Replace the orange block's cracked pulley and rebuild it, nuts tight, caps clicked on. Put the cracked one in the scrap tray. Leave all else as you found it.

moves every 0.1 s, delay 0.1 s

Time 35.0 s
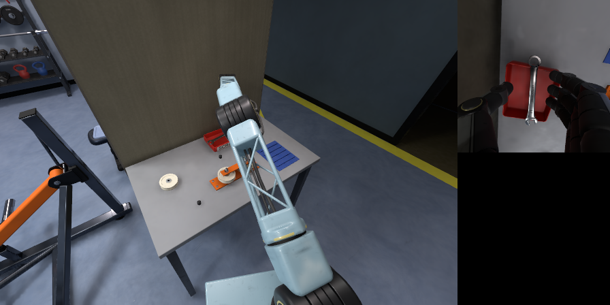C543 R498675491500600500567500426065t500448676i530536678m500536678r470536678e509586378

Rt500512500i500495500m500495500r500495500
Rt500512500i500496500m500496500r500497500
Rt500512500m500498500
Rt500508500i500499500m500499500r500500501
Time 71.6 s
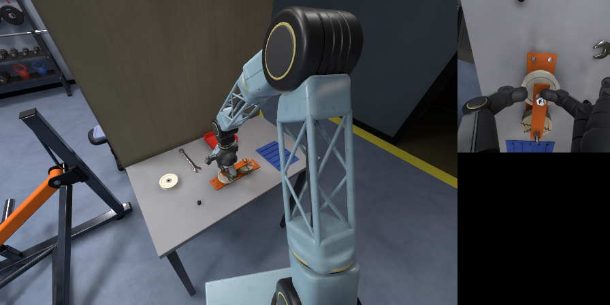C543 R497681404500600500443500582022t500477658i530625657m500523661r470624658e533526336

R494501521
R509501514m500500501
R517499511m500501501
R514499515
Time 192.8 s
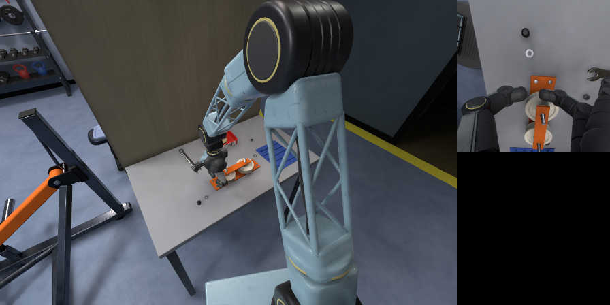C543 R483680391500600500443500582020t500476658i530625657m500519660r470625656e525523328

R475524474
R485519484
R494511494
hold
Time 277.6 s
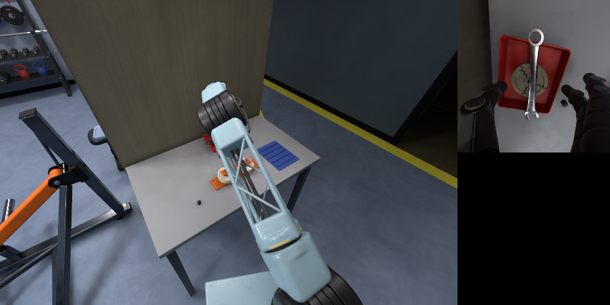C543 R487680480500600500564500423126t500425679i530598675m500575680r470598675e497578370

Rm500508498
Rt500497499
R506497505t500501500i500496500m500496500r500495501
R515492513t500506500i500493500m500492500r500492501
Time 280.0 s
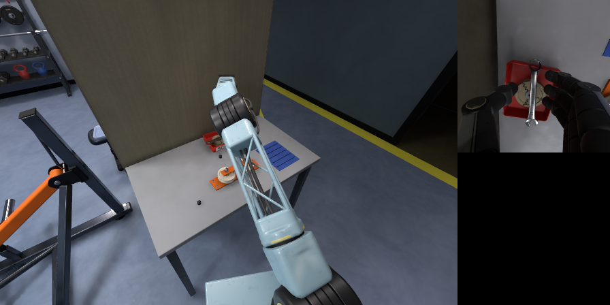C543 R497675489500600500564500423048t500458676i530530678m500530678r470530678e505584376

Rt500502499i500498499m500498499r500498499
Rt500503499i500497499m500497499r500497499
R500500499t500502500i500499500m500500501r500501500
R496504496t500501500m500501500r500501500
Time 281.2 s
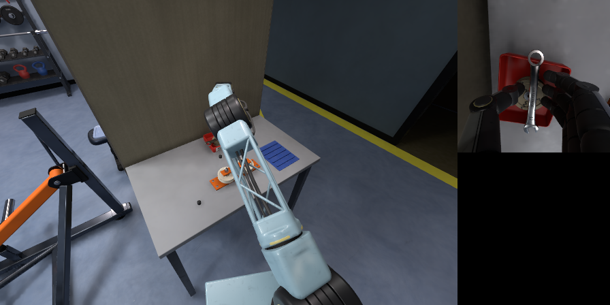C543 R493684485500600500564500423034t500470676i530527678m500527678r470527678e501584374

hold
hold
R500500500
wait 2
Rt500501500i500498500m500498500r500499500
Rt500505500i500495500m500495500r500496500
Rm500495500
Rt500505500i500495500m500495500r500496500
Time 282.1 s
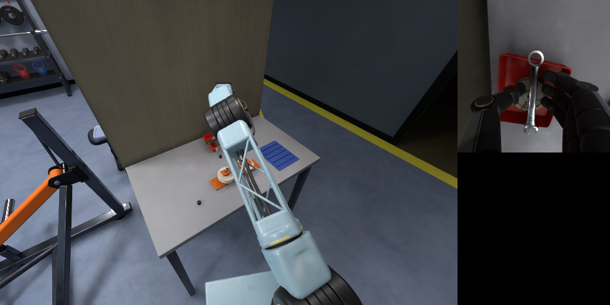C543 R493684485500600500564500423029t500473676i530525678m500525678r470526678e501584374

Rt500505500i500495500m500495500r500496500
Rt500505500i500495500m500495500r500496500
Rt500505500i500495500m500495500r500496500
Rt500505500i500495500m500495500r500496500
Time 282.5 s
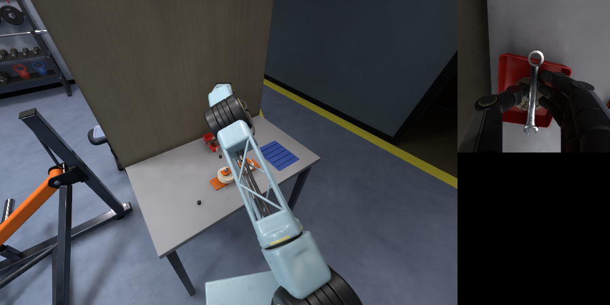C543 R493684485500600500564500423018t500478676i530519678m500519678r470521678e501584374

Rt500505500i500495500m500495500r500496500
Rt500499500i500500499m500499500r500496500
Ri500501499r500496500
Rt500507498i500496499m500496499r500498500
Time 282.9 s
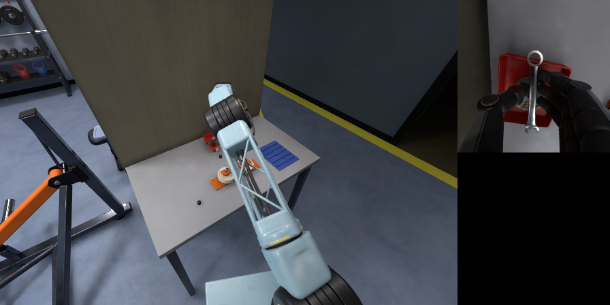C543 R493684486500600500564500423015t500479676i530517678m500517679r470518678e501584374

Rt500520492i500489497m500489496r500493497
Rt500531485i500483494m500483493r500488494
Rt500533483i500482493m500481492r500485493
hold
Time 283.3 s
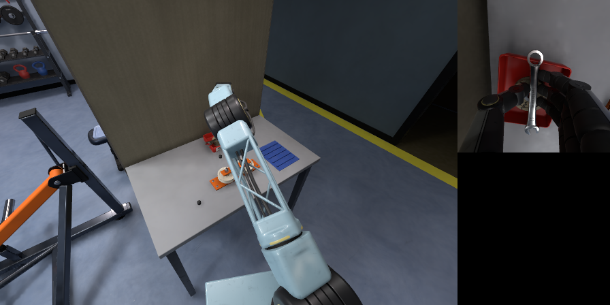C543 R493684485500600500564500423011t500482675i530516678m500516678r470517677e501584374

Rt500531484r500484494
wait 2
R500492500
R501484499500499500500
R503476495500494500500
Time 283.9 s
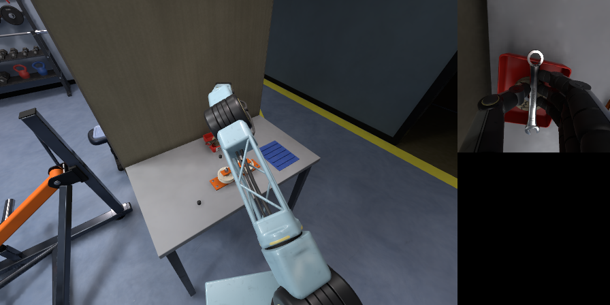C543 R493684485500600500564500423011t500482675i530516678m500516678r470517678e501584374

R506476490499486500500
R511483483499476500500
R516495476499468500500
R519502472499463500500
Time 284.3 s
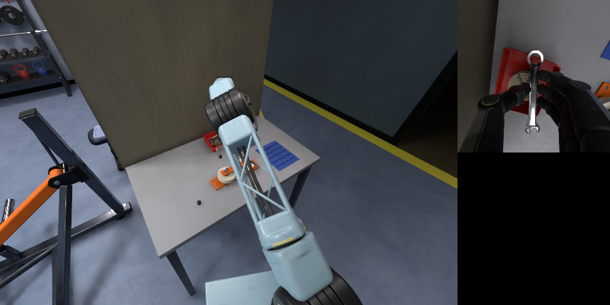C543 R496675482501600500577499437011t500482675i530516678m500516678r470517678e503575371

R519503472498462499500
R519502473498462499500t500530484i500482492r500484493
R518502473499463499500
R516502475499467499500
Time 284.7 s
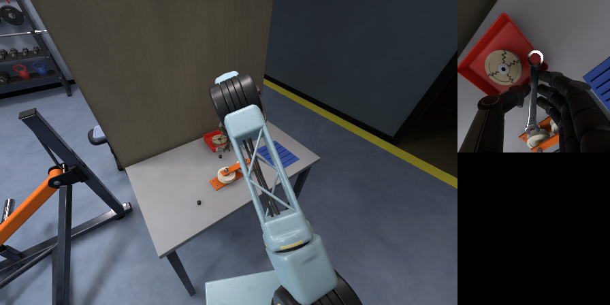C543 R503676471502600499599498485011t500482675i530516678m500516678r470517678e507562365

R513502478499472499500
R508501487499483499500
hold
hold
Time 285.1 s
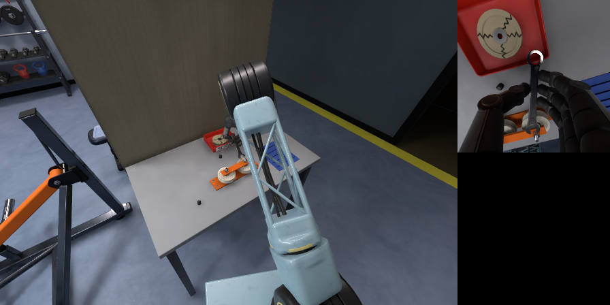C543 R509677462503600500597497524011t500482675i530515678m500516678r470517678e512554360

hold
hold
hold
hold
R501502497
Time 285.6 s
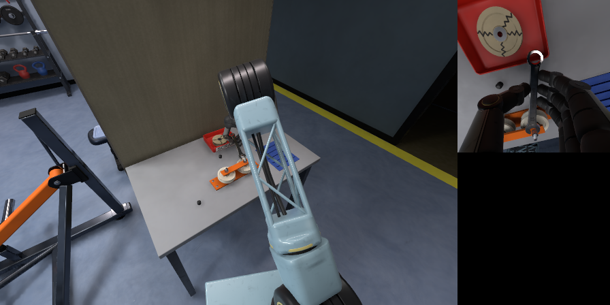C543 R509677462504600500597497524011t500482675i530515678m500516678r470517678e512554360

R503504495499500499500
R504504493
R504502492
R505500491
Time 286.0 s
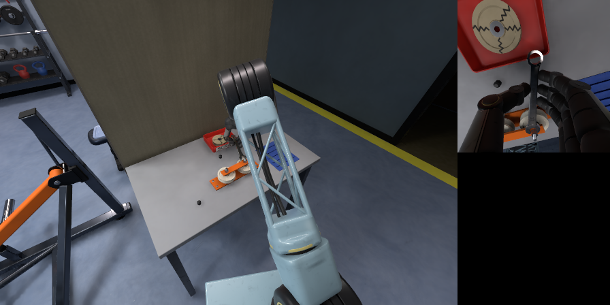C543 R510679460504600499597496524011t500482675i530515678m500516678r470517678e511554360

R505499492
R505499492
R504499492
R503499495
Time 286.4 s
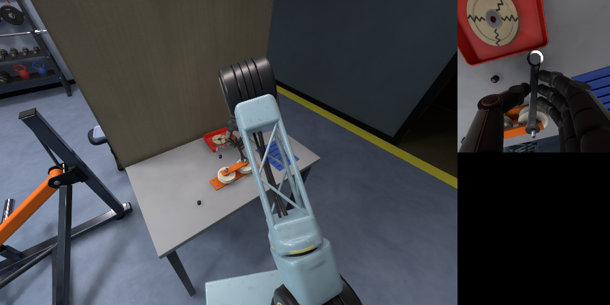C543 R512679457504600499597496524011t500482675i530515678m500516678r470517678e512551358

hold
hold
hold
R505499501500504499500
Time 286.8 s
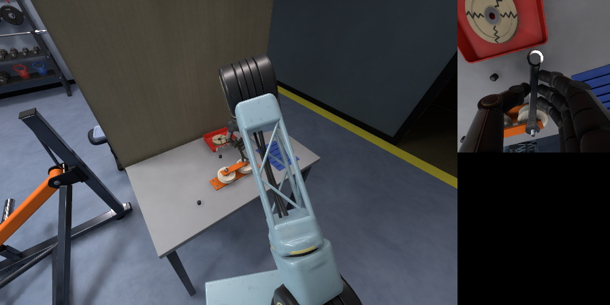C543 R513678456504600499597496524011t500482675i530515678m500516678r470517678e512551357

R510500502500509499500
R513500502500511500500
R514499501500512500500
R514499501500512500500
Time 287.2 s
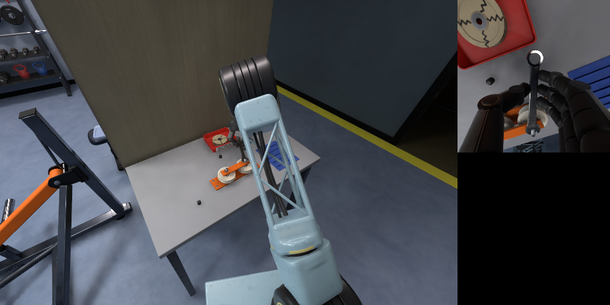C543 R516679457505600499599496512011t500482675i530515678m500516678r470517678e512551358

R514499501500512500500
R514500500500512500500
R515499499500512500500
R514499499500512499500
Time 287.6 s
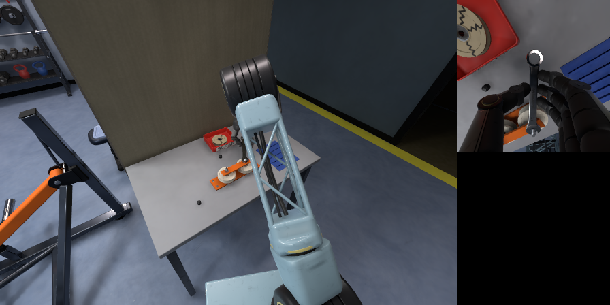C543 R521679457504600498600496496011t500482675i530515677m500516678r470517678e513552359

R514499499499511499500
R509500499499507500500
R507500499500503500500
hold
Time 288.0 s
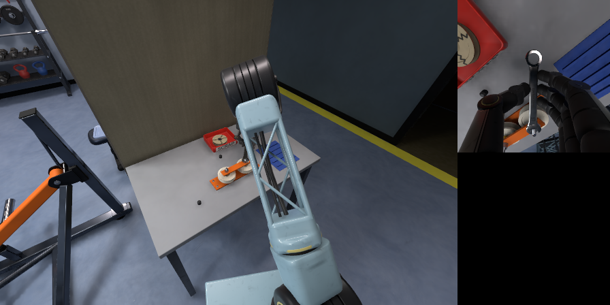C543 R525679457504600497599496484011t500482675i530514677m500515678r470517678e514552359

hold
hold
R505499499500503500500
R508499498500506500500
R511499498500507499500
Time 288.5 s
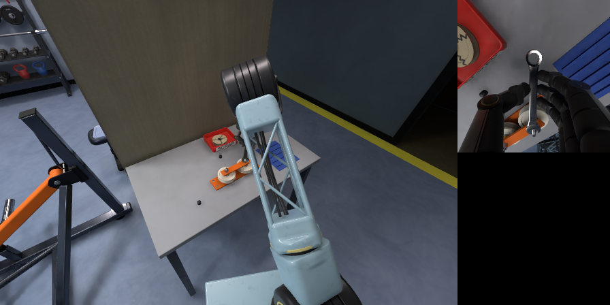C543 R525679457504600497598496482011t500482675i530514677m500515678r470517677e514552359

R511499498500507499500
R510499497500507500500
R511499497500507500500
R511499497500507499500
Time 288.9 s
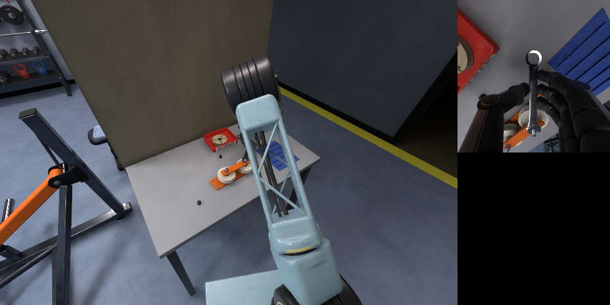C543 R528679456503600497596496473011t500481675i530514677m500515678r470517677e514552359

R510499497500507499500
Rt500531484m500484493r500483493
hold
R508499498t500534483i500487495m500484493r500485494
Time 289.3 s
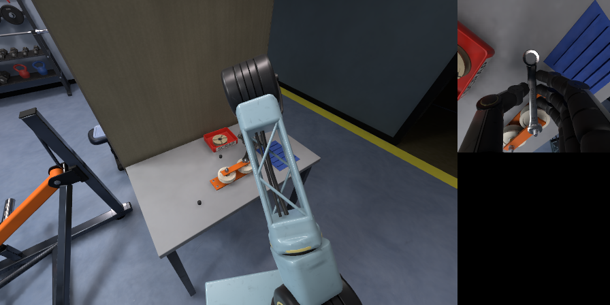C543 R530678456503600497594496466011t500480676i530511676m500514678r470516677e514552359

hold
hold
R504499499499497499500
R499500501499493499500
R497500504500492499500
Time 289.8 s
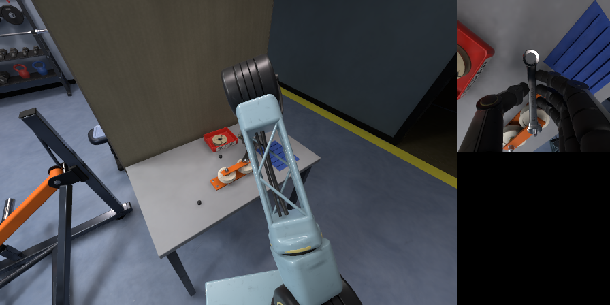C543 R530678456503600497595496468011t500480676i530511677m500513678r470516677e514552359

R495499509500493500500
R496496516t500532483i500483492
R498493521500498500500
R498482518
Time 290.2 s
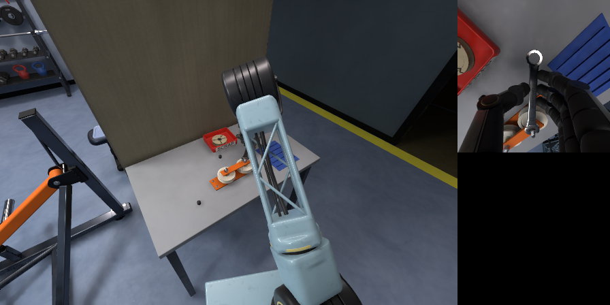C543 R528678460504600497597496476011t500481676i530514678m500515678r470516677e514554361

R495472511500498500500
R478477497500493500500
R459490485500487500500
R445503476500483500500e476488480
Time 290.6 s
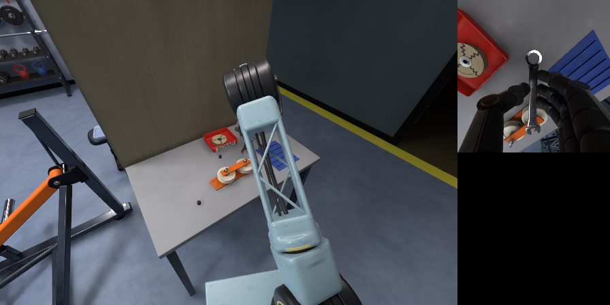C543 R524670464504600497598495480010t500481675i530514677m500515678r470516677e514554361

R443510474500482500500e474491481
R442514473500482500500t500531484m500482492
R443514474499482500500
R451511478499484500500
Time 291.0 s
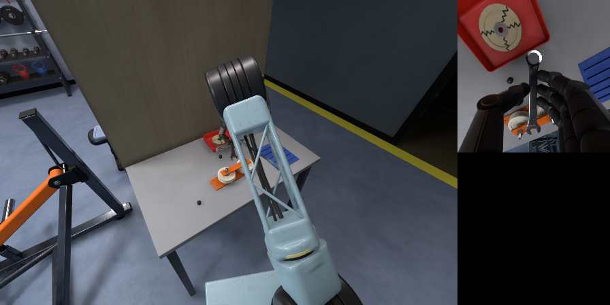C543 R502673454505600499600495505010t500481675i530514677m500515678r470516677e504550353

R463508483500488501500
R479504491500493501500
hold
hold
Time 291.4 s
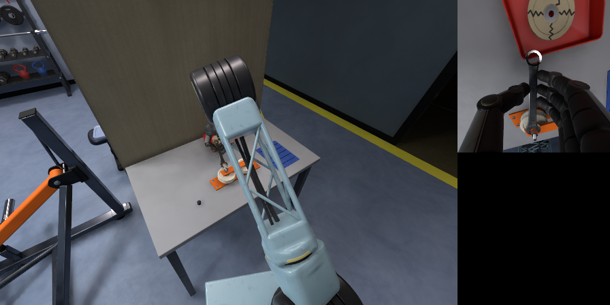C543 R486677446505600499597495523010t500481675i530514677m500515678r470516677e499549349

hold
hold
hold
hold
R502501495500501500500
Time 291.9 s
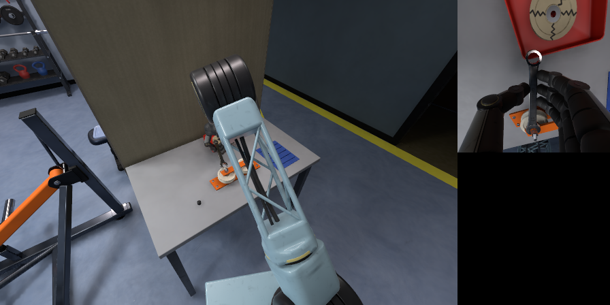C543 R486677446505600499597496523010t500481675i530514677m500515678r470516677e499549349

R504503491501502499500
R505502489
R506500489
R507500490
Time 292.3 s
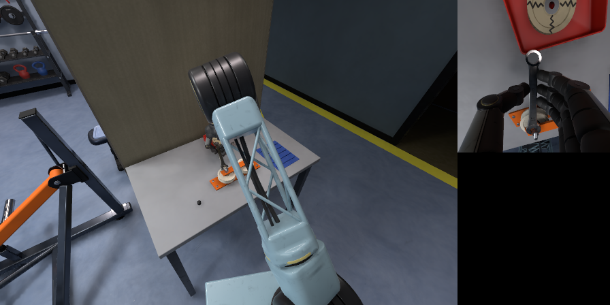C543 R487678443505600500598495521010t500481675i530514677m500515678r470517678e498547347

R506499490
R503499493
hold
hold
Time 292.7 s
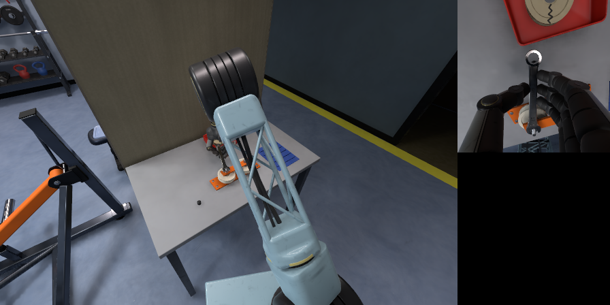C543 R489678440505600500598495521010t500481675i530514677m500515678r470517678e499545345

R505500501500505500500
R510499502500509500500t500531485i500482492m500481492
R513499502500511500500
R513500502500512500500
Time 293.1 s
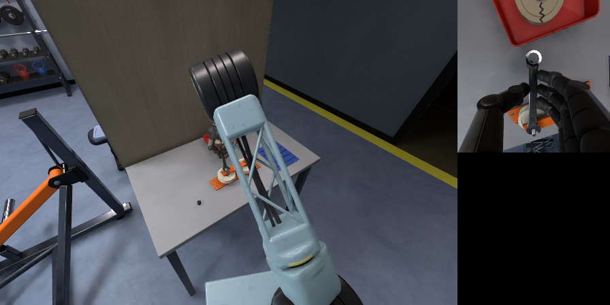C543 R491678440505600500599495513010t500481675i530514677m500515678r470516677e499545345

R513500501500512500500
R514500501500512500500
R514499500500511500500
R514499499500512500500
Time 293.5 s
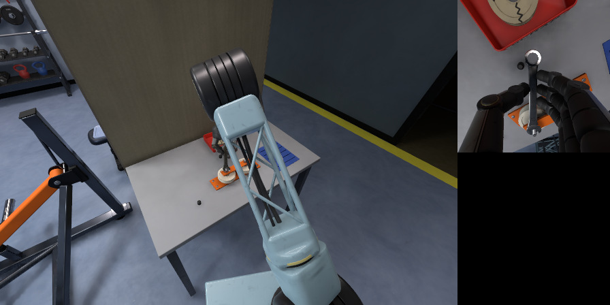C543 R496678441505600499600495497011t500481676i530513677m500515678r470517677e500545346

R514499499500512499500
R513500499500510499500
R508500499499506500500
R506500499499503500500
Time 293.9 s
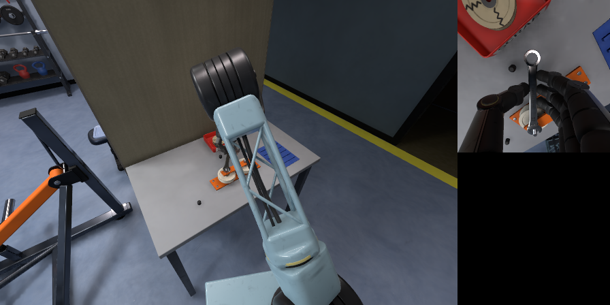C543 R500678441505600499599495484011t500481676i530512677m500514678r470517678e500545346

hold
hold
hold
R505499499500503499500
